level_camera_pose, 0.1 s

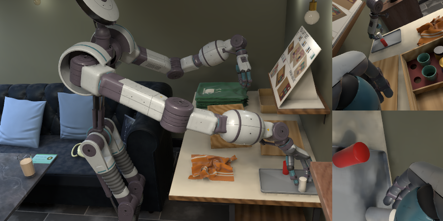R 505 965 1172, 6 84 -54, 91 18 38, 43, tips 21 26 153, 30 90 154, 6 90 154. L 388 771 1854, 0 100 0, -20 0 98, 30, tips 21 -33 153, 30 -83 155, 6 -83 155. Base. Camera 1025, -4 44 90, 100 9 0
R626741543506584446591518538043t500500500i500500500m500500500 L597693714500600500480500598030t500500500i500500500m500500500 B500500500

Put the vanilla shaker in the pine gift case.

R626741543506584446591518538042t500501500i500499500m500500499 Lm500501500
